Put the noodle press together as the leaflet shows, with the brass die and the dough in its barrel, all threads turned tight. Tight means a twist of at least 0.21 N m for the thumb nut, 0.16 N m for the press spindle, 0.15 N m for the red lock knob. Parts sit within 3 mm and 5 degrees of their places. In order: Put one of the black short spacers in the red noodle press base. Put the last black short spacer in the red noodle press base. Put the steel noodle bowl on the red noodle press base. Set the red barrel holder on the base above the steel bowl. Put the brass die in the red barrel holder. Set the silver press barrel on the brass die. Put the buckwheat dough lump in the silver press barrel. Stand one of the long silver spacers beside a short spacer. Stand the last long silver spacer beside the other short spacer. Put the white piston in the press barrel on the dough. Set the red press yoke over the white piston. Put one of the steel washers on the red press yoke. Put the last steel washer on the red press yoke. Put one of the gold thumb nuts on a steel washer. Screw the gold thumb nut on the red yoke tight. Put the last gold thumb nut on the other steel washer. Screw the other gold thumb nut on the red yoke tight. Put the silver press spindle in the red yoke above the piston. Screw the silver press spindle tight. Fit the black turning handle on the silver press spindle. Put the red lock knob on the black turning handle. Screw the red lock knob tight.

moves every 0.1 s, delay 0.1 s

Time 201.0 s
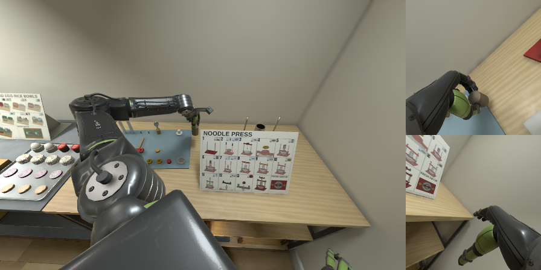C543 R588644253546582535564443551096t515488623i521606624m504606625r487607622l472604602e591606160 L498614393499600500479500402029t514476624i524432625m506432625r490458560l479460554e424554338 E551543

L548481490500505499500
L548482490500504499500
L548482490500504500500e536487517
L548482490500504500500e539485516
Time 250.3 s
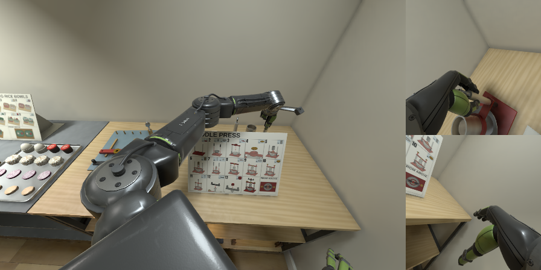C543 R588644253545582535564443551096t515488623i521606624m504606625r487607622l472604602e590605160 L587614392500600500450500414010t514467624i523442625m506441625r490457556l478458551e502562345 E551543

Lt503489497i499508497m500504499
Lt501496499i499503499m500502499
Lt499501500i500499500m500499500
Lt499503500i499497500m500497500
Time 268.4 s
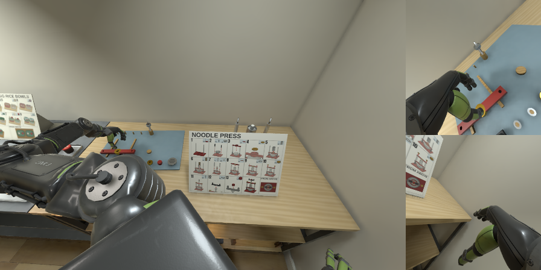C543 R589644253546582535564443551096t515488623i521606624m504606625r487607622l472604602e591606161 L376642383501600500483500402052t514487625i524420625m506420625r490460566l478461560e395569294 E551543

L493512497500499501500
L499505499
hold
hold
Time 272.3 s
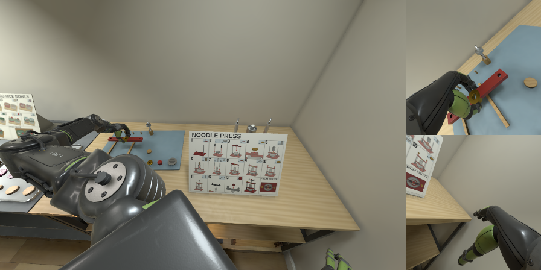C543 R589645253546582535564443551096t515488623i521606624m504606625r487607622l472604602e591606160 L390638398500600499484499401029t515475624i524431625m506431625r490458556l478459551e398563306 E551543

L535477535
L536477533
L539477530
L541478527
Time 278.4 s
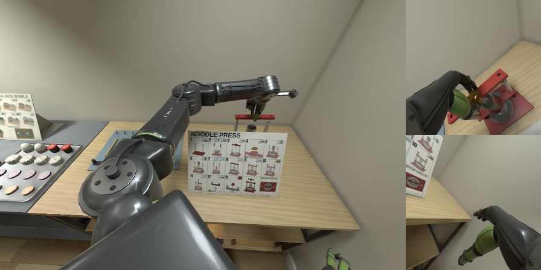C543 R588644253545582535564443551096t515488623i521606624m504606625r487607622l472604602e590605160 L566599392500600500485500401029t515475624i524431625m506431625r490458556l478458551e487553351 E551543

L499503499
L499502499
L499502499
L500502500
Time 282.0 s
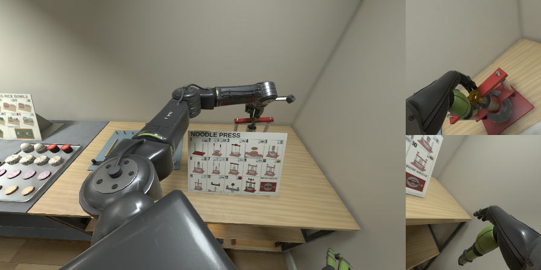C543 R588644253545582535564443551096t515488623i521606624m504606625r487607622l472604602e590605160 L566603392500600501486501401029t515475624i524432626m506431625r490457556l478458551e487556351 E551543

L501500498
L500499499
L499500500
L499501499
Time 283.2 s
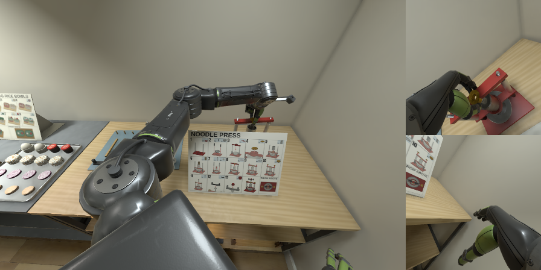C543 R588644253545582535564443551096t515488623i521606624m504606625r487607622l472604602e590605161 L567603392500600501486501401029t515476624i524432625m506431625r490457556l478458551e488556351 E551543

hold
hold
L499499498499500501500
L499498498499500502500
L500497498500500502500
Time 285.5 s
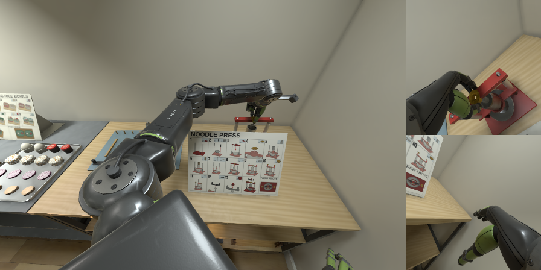C543 R588644253545582535564443551096t515488623i521606624m504606625r487607622l472604602e590605160 L567602392494600500486499401029t515476624i524432626m506431625r490457556l478458551e491555350 E551543

L498499500t504473491i498515495
L497499499
L498499498
L499499497
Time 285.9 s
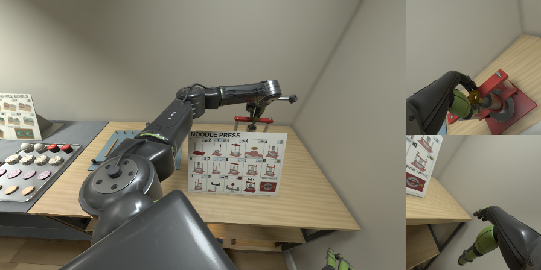C543 R588644253545582535564443551096t515488623i521606624m504606625r487607622l472604602e590605160 L566602392494600500486499401029t516476624i524432625m506432625r490457556l478458551e490555350 E551543

L500500498
L500501499
L500502499
L500503499
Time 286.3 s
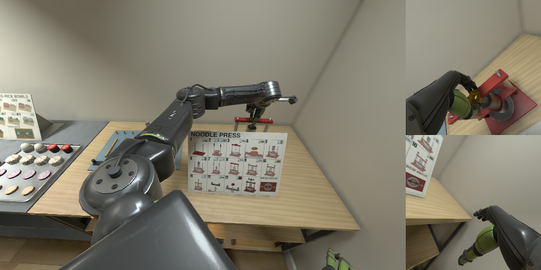C543 R588644253545582535564443551096t515488623i521606624m504606625r487607622l472604602e590605160 L567603392494600500486499401029t516476624i524432625m506432625r490457556l478458551e491556350 E551543

L499504499
L499505499
L499506499
hold
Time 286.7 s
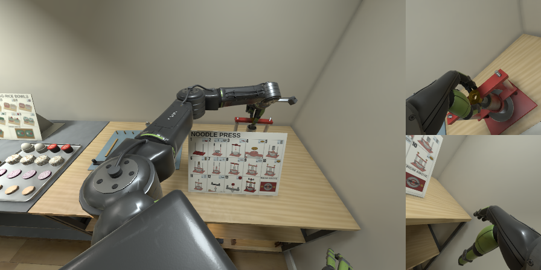C543 R588644253545582535564443551096t515488623i521606624m504606625r487607622l472604602e590605161 L567605392494600500486500401029t515476624i524432625m506432625r490457556l478458551e491557350 E551543

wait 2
L499500499t501486497i499507498m500506498
Lt500501500i500501500m500501500
Lt500502500i500498500m500498500
Lt500504500i500496500m500496500
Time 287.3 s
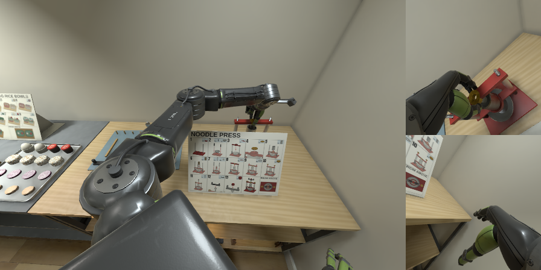C543 R588644253545582535564443551096t515488623i521606624m504606625r487607622l472604602e590605161 L567605392494600500486500401032t515478625i524431625m506431625r490457556l478458551e491557350 E551543

Lt500508500i500490500m500490500r500501502l500501501
Lr500500504l501502505
Lt500504500i500495500m500495500r500501504l500501504
Lr500501503
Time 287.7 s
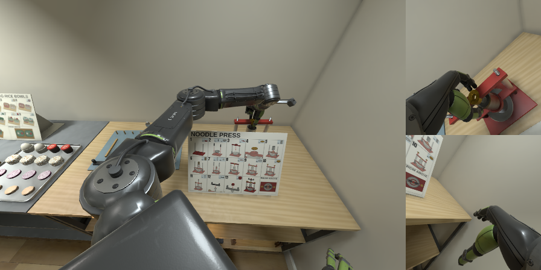C543 R588644253545582535564443551096t515488623i521606624m504606625r487607622l472604602e590605161 L567606392494600500486499401049t515485625i524422625m506421625r490458560l478460554e491557350 E551543

L500494499r500503504l501501504
L500488499t500499500r500502504l501501504
L500484499l501501504
L499485499r500500502
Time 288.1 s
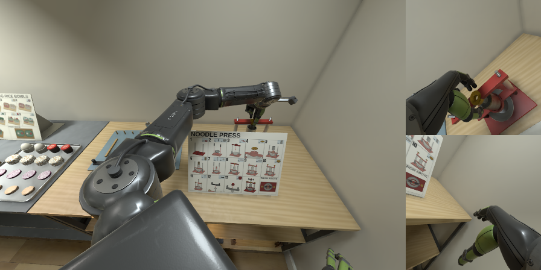C543 R588644253545582535564443551096t515488623i521606624m504606625r487607622l472604602e590605160 L567602392494600500486499401048t515485625i524422625m506421625r490460564l479461559e491556350 E551543

L499489499l500500501
L499494499
hold
hold
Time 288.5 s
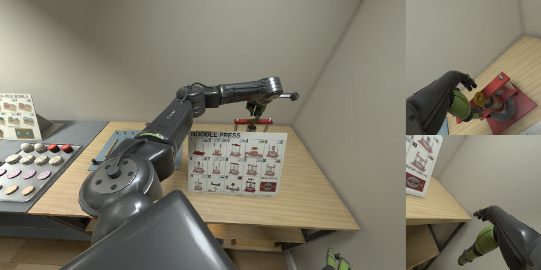C543 R588644253545582535564443551096t515488623i521606624m504606625r487607622l472604602e590605161 L566599392494600500486499401048t515485625i524422625m506421625r490460566l478461560e491555350 E551543

Lr500500501
Lt500503500i499496501m500505499
Lt500511501i497487502m499517489
Lt500520500i495479500m499530471
Lt500523498i494479497m500528457
Li494487497m501515464
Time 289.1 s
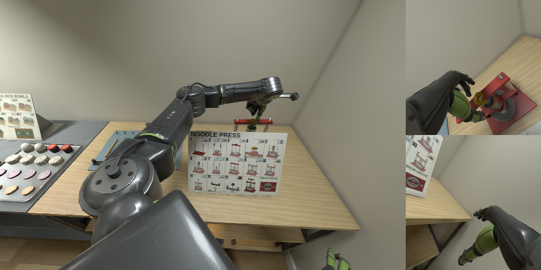C543 R588644253545582535564443551096t515488623i521606624m504606625r487607622l472604602e590605161 L567599392494600500486499401062t515504625i519400626m505452594r490460566l478461560e491555350 E551543

Lm501502484
Lt500503499m501500493
Lm500501497
Lt500501500
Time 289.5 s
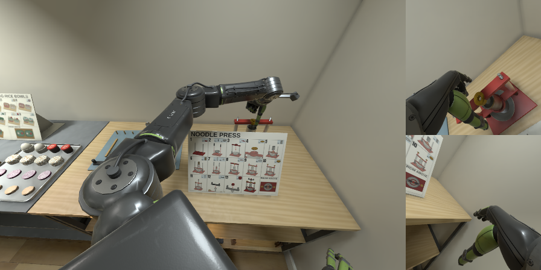C543 R588644253545582535564443551096t515488623i521606624m504606625r487607622l472604602e590605161 L567599392494600500486499401071t515512623i515395624m506456575r490460566l478461560e491555350 E551543

hold
hold
hold
L499499501 B499499500
L499499503 B499497500
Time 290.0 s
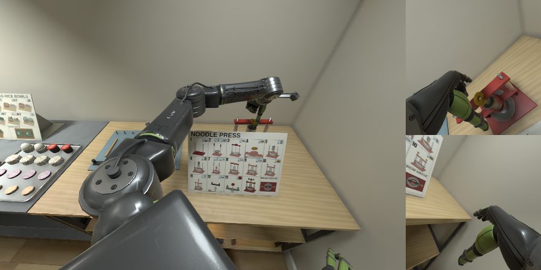C543 R588644253545582535564443551096t515488623i521606624m504606625r487607622l472604602e590605160 L566599393494600500486499401072t515512623i515395624m506457574r490460566l478461560e491555350 E551543

L498498504 B498495500
L498498505 B497493500
L497498508500500500500 B496491500
L496498510 B495489500
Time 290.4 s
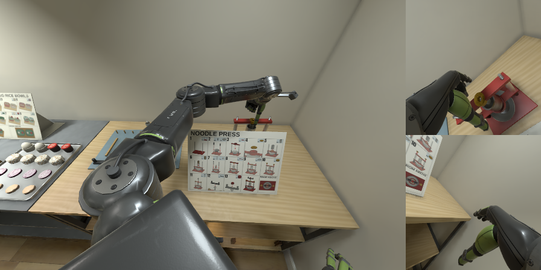C543 R588644253545582535564443551096t515488623i521606624m504606625r487607622l472604602e590605160 L566599395494600500486499401072t515512623i515395624m506457574r490460566l478461560e491555349 E551543

L496498511 B494488500
L496499512 B494487500
L496499513 B494486499
L496499514 B494486499
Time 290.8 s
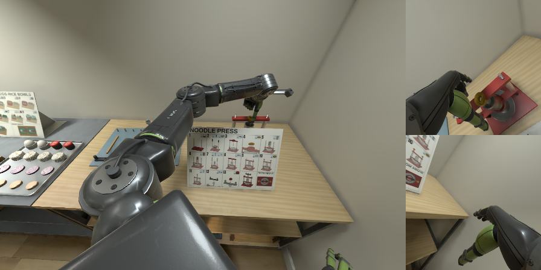C543 R588644253545582535564443551096t515488623i521606624m504606625r487607622l472604602e591605160 L564599401494600500486499401072t515512623i515395624m506457574r490460566l478461560e492555349 E551543

L496498514e503496499 B494486500
L495498514 B494486500
L495498513 B494487500
L496499512 B494488500
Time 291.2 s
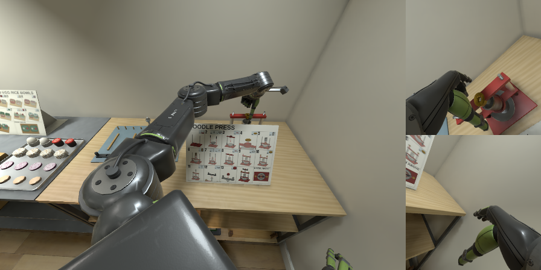C543 R588644253545582535564443551096t515488623i521606624m504606625r487607622l472604602e590605160 L563599408494600500486499401072t515512623i515395624m506457574r490460566l478461560e493554349 E551543

L496499511 B494489500
L497499510 B495490500
L497499508 B496491500
L497499506 B497493500
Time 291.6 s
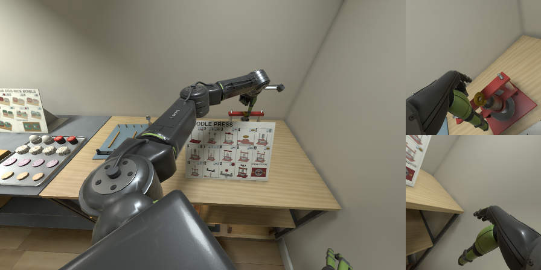C543 R588644253545582535564443551096t515488623i521606624m504606625r487607622l472604602e590605160 L562600413494600500485499401072t515512623i515395624m506457574r490460566l478461560e495554348 E551543

L498499504
B500498500
hold
hold
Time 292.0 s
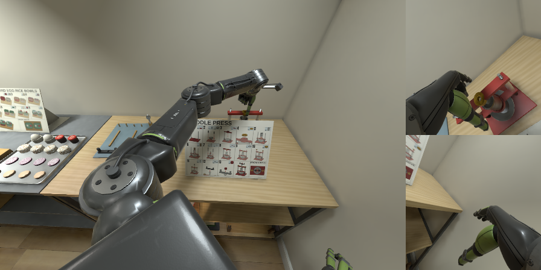C543 R588644253545582535564443551096t515488623i521606624m504606625r487607622l472604602e590605161 L561600414494600500486499401072t515512623i515395624m506457574r490460566l478461560e495554349 E551543

hold
hold
L488493499t500493502i500506502
L476488501t500488502i500511502
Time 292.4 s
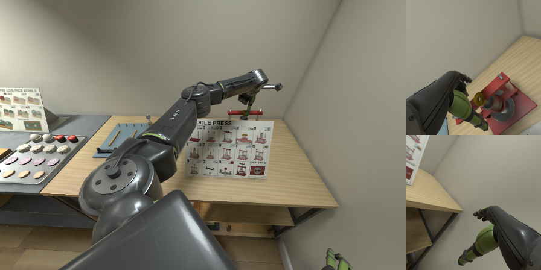C543 R588644253545582535564443551096t515488623i521606624m504606625r487607622l472604602e590605160 L559599414494600500485499401069t515511623i515396624m506457574r490460566l478461560e492554349 E551543

L462487503t500489501i500512501
L452489502500501499500t500490498i500511496
L446491502t500491494i500509491
L445493500t500490488i501512483
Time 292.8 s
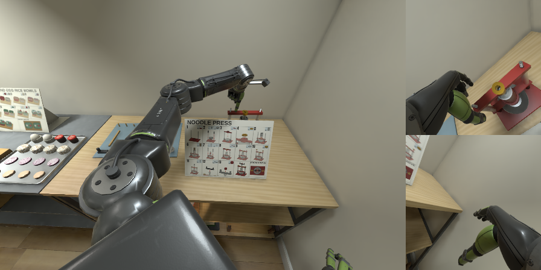C543 R588644253545582535564443551096t515488623i521606624m504606625r487607622l472604602e591605160 L537594416495600501485500401042t515493621i515416619m506457574r490460566l478461560e472553353 E551543

L446496498499501500500t501489484i501511486
L446499496t501489488i501510492
L447502495t501487493i501510498
L446503494500501500500t501490498i502512500
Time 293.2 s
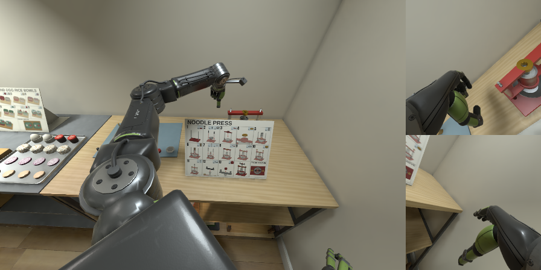C543 R588644253545582535564443551096t515488623i521606624m504606625r487607622l472604602e591605160 L517595415495600500484499401023t516480607i517428608m506457574r490460566l478461560e450554351 E551543

L446504493500501499500t501490499i501510500
L446504492i501505500
L447505491t500496500i500503500
L447506491t500502500i500502499
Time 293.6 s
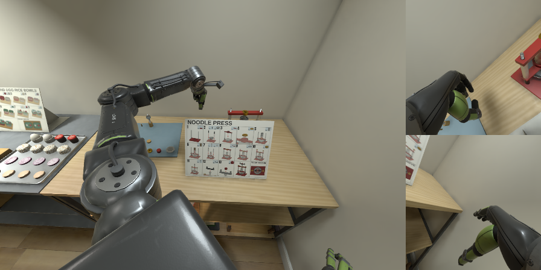C543 R588644253545582535564443551096t515488623i521606624m504606625r487607622l472604602e591605160 L493597412496600501483500401008t517470606i518437608m506457574r490460566l478461560e430554342 E551543

L447506492t500500498i501507497m500500498r500499498l501499498
L447505492500501500500t500497500i500501500m500499500r500499500l501500500e465496473
L447506492m500500501e467498472
L447506492t500498500i500501500m500500501r500500501e471499471
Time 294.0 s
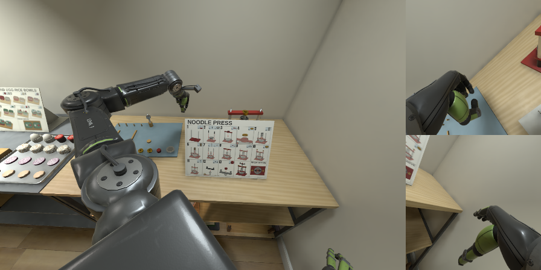C543 R588643253545582535564443551096t515488623i521606624m504606625r487607622l472604602e591605161 L470600409496600501482500402006t517469606i518440607m506457574r490459566l479461560e414552330 E551543

L447506491500500499500t500499500i499499500m500500501e474498471
L447509490e476498470
L449512489500501500500e480498472
L450515488500501500500i500499500e482499472
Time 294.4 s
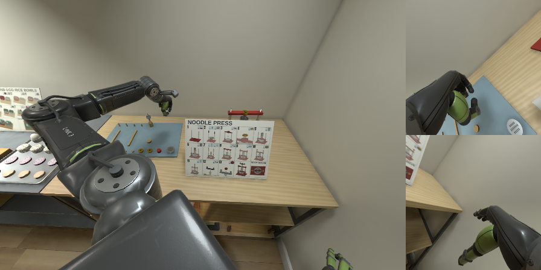C543 R588644253546582535564443551096t515488623i521606624m504606625r487607622l472604602e591605161 L447605406497600500481500402005t517468606i518439607m506457574r490460566l479461560e404551318 E551543

L452519486e484502473
L454523485500500499500
L457526484500501499500
L459529482
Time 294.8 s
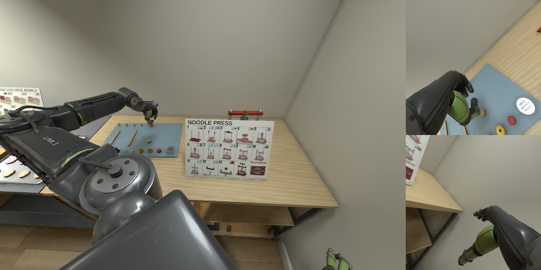C543 R588644253546582535564443551096t515488623i521606624m504606625r487607622l472604602e591605161 L427616399498600500480500402005t517468606i518438607m506457574r490460566l479461560e397552306 E551543

L463532481
Re501500501 L464534480500501500500e493513481
L465534480e494519481
Re499501500 L466535480
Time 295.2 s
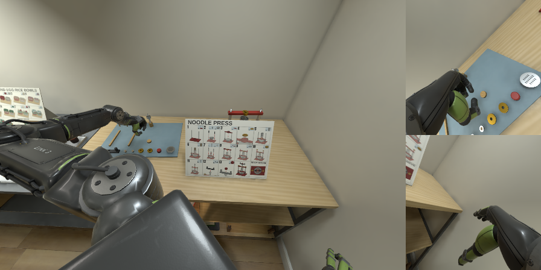C543 R588643253546582535564443551096t515488623i521606624m504606625r487607622l472604602e592604161 L409632390499600500479500402005t517468606i518438607m506457574r490460566l479461560e394556298 E551543

L469534481500501500500
L473532484
L483529490
L493520495500500500500
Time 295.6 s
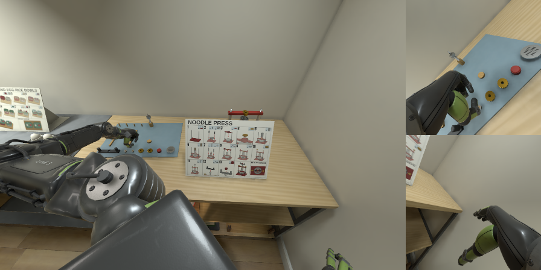C543 R588644253546582535564443551096t515488623i521606624m504606625r487607622l472604602e591605161 L399647385500600500478500403005t517468606i518438607m506457574r490460566l479461560e394567294 E551543

L499510498
hold
hold
hold
hold
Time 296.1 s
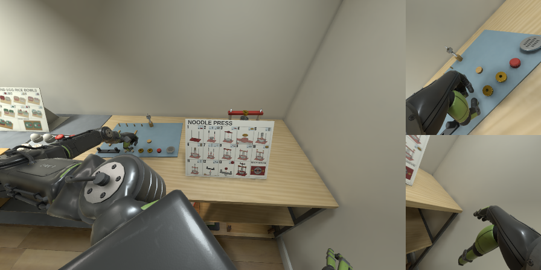C543 R588644253546582535564443551096t515488623i521606624m504606625r487607622l472604602e591605161 L399649384500600500478500403005t517468606i518438607m506457574r490460566l479461560e395569294 E551543

L502499501
L503499501
hold
L502498500
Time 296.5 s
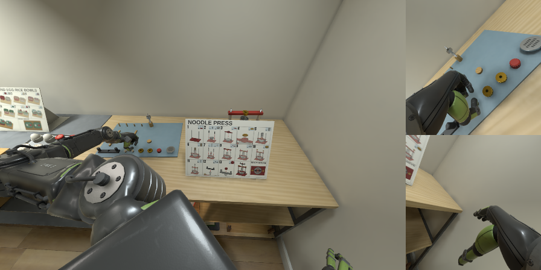C543 R588644253546582535564443551096t515488623i521606624m504606625r487607622l472604602e591605161 L399649385500600500478500403005t517468606i518438607m506457574r490460566l479461560e395568294 E551543

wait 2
L501499500t500495500i500504500
hold
Li500505500
Li500505500
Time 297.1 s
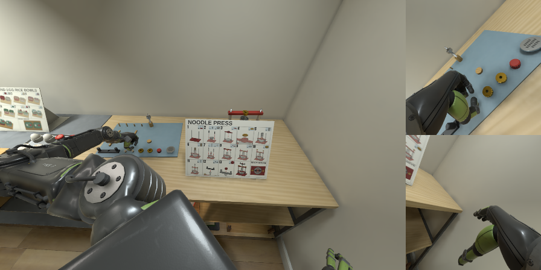C543 R588644253546582535564443551096t515488623i521606624m504606625r487607622l472604602e591605161 L399649385500600500478500403000t517464606i518441608m506457574r490460566l479461560e395568294 E551543

Li500505500
Lt500499500i500505500
Lt500498500i500504500
Lt500496500
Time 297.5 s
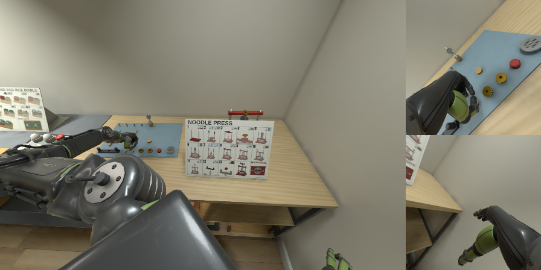C543 R588644253546582535564443551096t515488623i521606624m504606625r487607622l472604602e591605161 L400649385500600500478500403000t517462606i519447608m506457574r490460566l479461560e395568294 E551543

L501500500t500496500
L500509500t500498500i500501499
L499519499t501498499i501504498m500500499r500500499l500500499
L498521499m500500497r500500497l500500498
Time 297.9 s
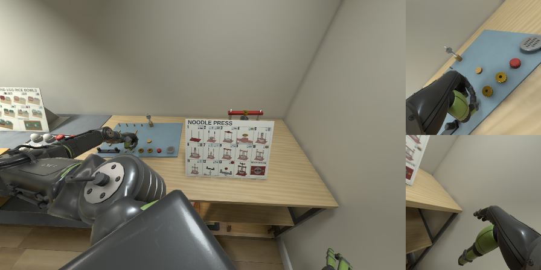C543 R588644253546582535564443551096t515488623i521606624m504606625r487607622l472604602e591605161 L399652385500600500478500403000t517460607i519448608m506457574r490460566l479461560e395572295 E551543

L498517500m500500497l500500497
L497508500m500500497r500500497
L496500501m500500497r500500497l500499498
L495496501500500500500t500498498r500499498
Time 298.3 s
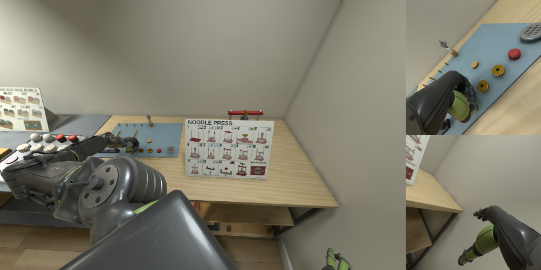C543 R588644253546582535564443551096t515488623i521606624m504606625r487607622l472604602e591605161 L398658385500600500478500403000t518460607i519449608m506457570r490460563l479461557e397576295 E551543

L495496501l500499499
L494497501i500502498r500499499
L494498501t500498499m500500499l500500499
L494499502
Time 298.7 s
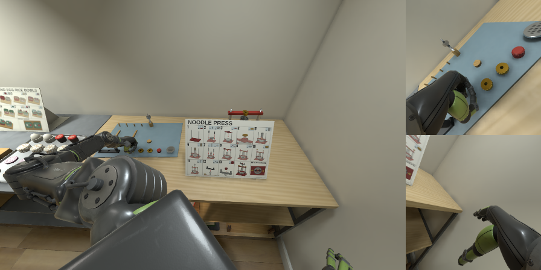C543 R588644253546582535564443551096t515488623i521606624m504606625r487607622l472604602e591605161 L395658385500600500478500403000t517460606i519449608m506457569r490459561l478460555e397577296 E551543

L494499501
L495499501t500499499
L495500501t501497498i501503498
L496501501t502491495i502509495
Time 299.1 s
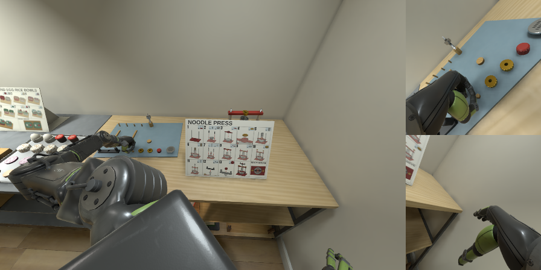C543 R588644253546582535564443551096t515488623i521606624m504606625r487607622l472604602e591605161 L392658386500600500478500403000t517460606i519449607m506457568r490459561l478460555e398579296 E551543

L495501501t502487493i502512493m500499499r500500499
L496498501t501492495i501506495m500500501r500500501
L497493501t500503499i499494499m500501503r500501503l500500502
L499489499t500511501i498485501m500500506r500501505l500500503
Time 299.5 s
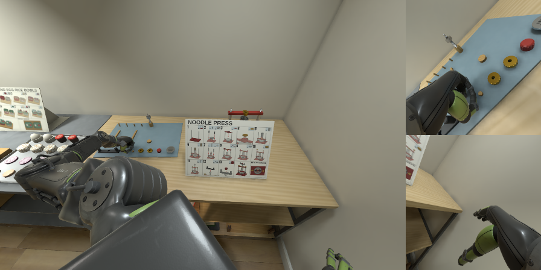C543 R588644253546582535564443551096t515488623i521606624m504606625r487607622l472604602e591605161 L390658387500600500477500403000t518459605i522450606m506456568r490459561l478460555e399579297 E551543

L500486498t500512502i497484502m500500505r500501505
L500490498t500510502i498490501r500500502l500500502
Lt500504500r500500501
Li499499500
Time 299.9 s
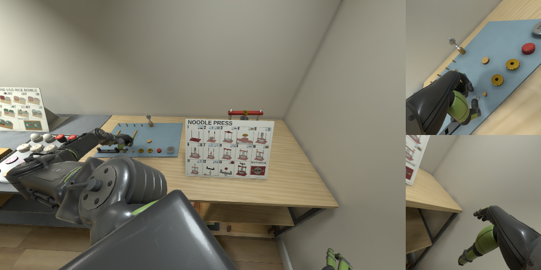C543 R588644253546582535564443551096t515488623i521606624m504606625r487607622l472604602e591605161 L389654386500600500477500403011t517472607i518434608m506457574r490460566l478460558e397577296 E551543

Ll501500501
hold
L500500501500497500500l501501501
L499502502500495500500
L499505502499495500500
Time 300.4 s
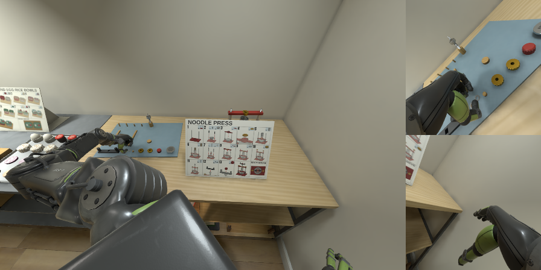C543 R588644253546582535564443551096t515488623i521606624m504606625r487607622l472604602e591605161 L389655387500600500480500402012t518472606i518433608m506457574r490460566l479461560e398577297 E551543

L499508501499496500500
L500510500500497500500
L501510500
L501506500
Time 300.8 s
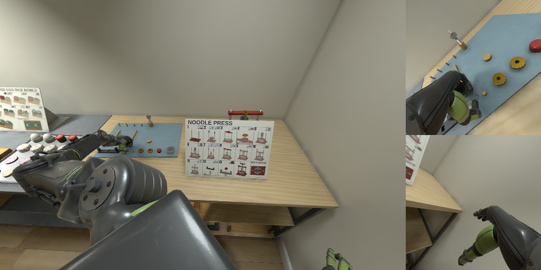C543 R588644253546582535564443551096t515488623i521606624m504606625r487607622l472604602e591605161 L388659387501600499486499401012t518472606i518433608m506457574r490460566l479461560e399579298 E551543

hold
L501499499
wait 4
L500499499
Li499500500
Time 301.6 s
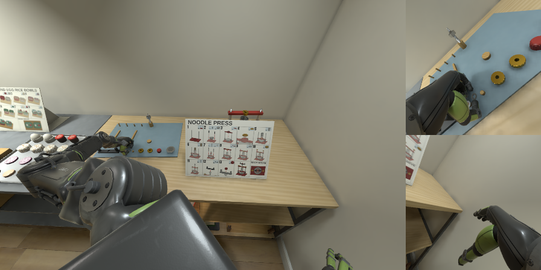C543 R588644253546582535564443551096t515488623i521606624m504606625r487607622l472604602e591605161 L388660387501600499485499401012t518472606i518433608m506457574r490460566l479461560e399580298 E551543

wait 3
L501500500
hold
L501501499
L501500499t500495500i500504501
hold
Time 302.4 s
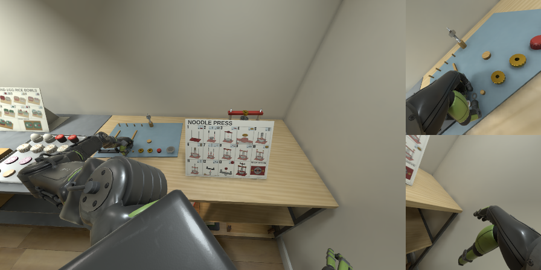C543 R588644254546582535564443551096t515488623i521606624m504606625r487607622l472604602e591605161 L388660387501600499486499401011t518471606i517434607m506457574r490460566l479461560e399580298 E551543

Li501504501
Lt500498500i501505500
hold
Lt500499500i500504500
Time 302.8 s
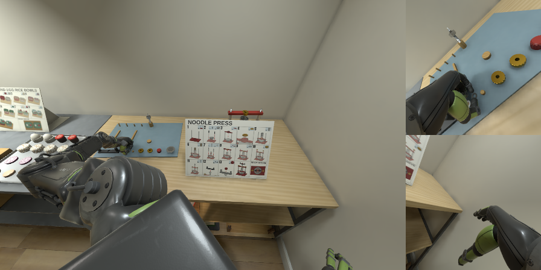C543 R588644253546582535564443551096t515488623i521606624m504606625r487607622l472604602e591605161 L388660387501600499486499401003t518467606i519440607m506457574r490460566l479461560e399580298 E551543

Lt500498500i500504501
Lt500501500i499500500
L501501499t500499499i500502499m500500499r500500498l500500499
Lt500498498m500500497r500500497l500500497
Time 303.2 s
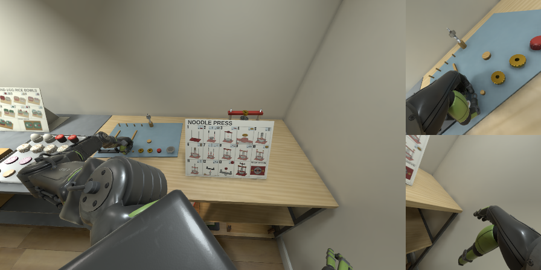C543 R588644253546582535564443551096t515488623i521606624m504606625r487607622l472604602e591605161 L388660387501600499486499401003t518467606i518441607m506457574r490460566l479461559e399580298 E551543

L501500499t500497498i500504499r500500497
Lm500500497r500500497l501500497
Lm500500497r500500497
Lm500500497r500500497l501499498
